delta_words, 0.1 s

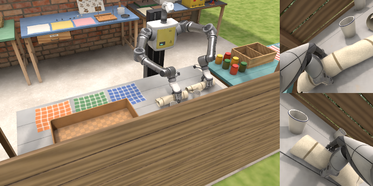R 308 1160 1389, 0 100 0, 42 0 -91, 69, tips 11 7 134, 24 104 137, 7 79 137, -11 85 131. L 587 1161 1560, 0 100 0, -43 0 90, 55, tips 11 -5 134, 26 -76 136, 7 -75 136, -11 -76 132. Base. Camera 1188, 0 62 78, 100 0 0

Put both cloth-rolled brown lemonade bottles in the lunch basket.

R up 1 close 53t502537494i499484502m500483494r500502500 L up 2 tipaway 0 close 15t503459493i497523493m500513495r500506498 B500500500
